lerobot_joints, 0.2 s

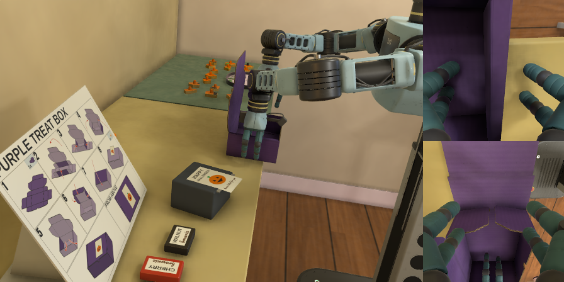R joints 60 52 -63 109 -100 89 53, 451 -180 950, 0 18 -98, -100 2 1, 75, tips 19 -46 131, 19 46 131, -19 46 131, -19 -46 131. L joints 83 29 -103 94 -100 79 157, 461 108 873, 0 10 -99, 1 99 10, 69, tips 19 40 123, 19 -45 127, -19 -59 131, -19 39 123. Torso joints 732. Base. Camera 408 1276 1406, 14 -91 -40, -98 -19 8
{"right_j1.pos": 59.9, "right_j2.pos": 52.4, "right_j3.pos": -63.5, "right_j4.pos": 109.1, "right_j5.pos": -100.0, "right_j6.pos": 89.4, "right_j7.pos": 52.9, "right_grip.pos": 67, "right_thumb_x.pos": 18.7, "right_thumb_y.pos": -45.9, "right_thumb_z.pos": 131.3, "right_index_x.pos": 18.6, "right_index_y.pos": 45.5, "right_index_z.pos": 131.2, "right_middle_x.pos": -18.6, "right_middle_y.pos": 45.7, "right_middle_z.pos": 131.2, "right_ring_x.pos": -18.6, "right_ring_y.pos": -45.7, "right_ring_z.pos": 131.3, "left_j1.pos": 82.8, "left_j2.pos": 28.8, "left_j3.pos": -103.4, "left_j4.pos": 94.4, "left_j5.pos": -100.4, "left_j6.pos": 79.2, "left_j7.pos": 157.4, "left_grip.pos": 61, "left_thumb_x.pos": 18.6, "left_thumb_y.pos": 39.6, "left_thumb_z.pos": 123.1, "left_index_x.pos": 18.6, "left_index_y.pos": -45.3, "left_index_z.pos": 127.1, "left_middle_x.pos": -18.6, "left_middle_y.pos": -59.1, "left_middle_z.pos": 131.2, "left_ring_x.pos": -18.6, "left_ring_y.pos": 39.5, "left_ring_z.pos": 122.7, "t1.pos": 731.8, "forward.pos": 0.0, "left.pos": 0.0, "turn_left.pos": 0.0}

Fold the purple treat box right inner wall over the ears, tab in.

{"right_j1.pos": 63.4, "right_j2.pos": 48.3, "right_j3.pos": -67.6, "right_j4.pos": 108.0, "right_j5.pos": -106.2, "right_j6.pos": 96.8, "right_j7.pos": 55.9, "right_grip.pos": 67, "right_thumb_x.pos": 19.0, "right_thumb_y.pos": -45.3, "right_thumb_z.pos": 130.7, "right_index_x.pos": 18.6, "right_index_y.pos": 45.9, "right_index_z.pos": 131.2, "right_middle_x.pos": -18.6, "right_middle_y.pos": 46.1, "right_middle_z.pos": 131.2, "right_ring_x.pos": -18.6, "right_ring_y.pos": -46.1, "right_ring_z.pos": 131.3, "left_j1.pos": 82.5, "left_j2.pos": 28.9, "left_j3.pos": -103.2, "left_j4.pos": 94.7, "left_j5.pos": -100.6, "left_j6.pos": 78.5, "left_j7.pos": 157.6, "left_grip.pos": 57, "left_thumb_x.pos": 18.6, "left_thumb_y.pos": 39.3, "left_thumb_z.pos": 123.3, "left_index_x.pos": 18.6, "left_index_y.pos": -39.5, "left_index_z.pos": 122.9, "left_middle_x.pos": -18.6, "left_middle_y.pos": -45.1, "left_middle_z.pos": 131.2, "left_ring_x.pos": -18.6, "left_ring_y.pos": 39.5, "left_ring_z.pos": 122.2, "t1.pos": 732.0, "forward.pos": 0.0, "left.pos": 0.1, "turn_left.pos": 0.0}
